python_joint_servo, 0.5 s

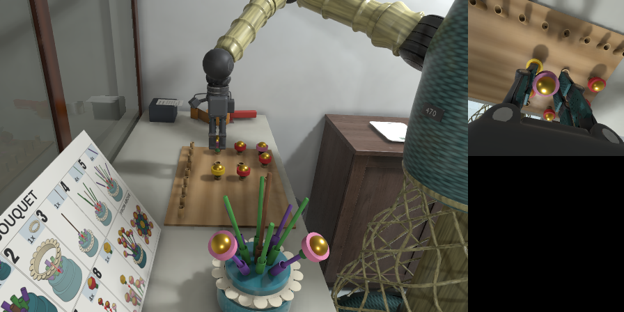R joints 119 55 43 116 -82 -62 60, 640 -307 906, -3 3 -100, -14 -99 -3, 40. Torso joints 676. Base. Camera 778 610 1324, -18 -87 -45, -98 17 6
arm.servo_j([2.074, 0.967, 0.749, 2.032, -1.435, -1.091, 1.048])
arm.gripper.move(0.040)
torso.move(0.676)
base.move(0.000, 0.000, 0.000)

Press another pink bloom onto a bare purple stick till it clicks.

arm.servo_j([2.017, 0.826, 0.910, 1.933, -1.155, -1.116, 1.015])
arm.gripper.move(0.030)
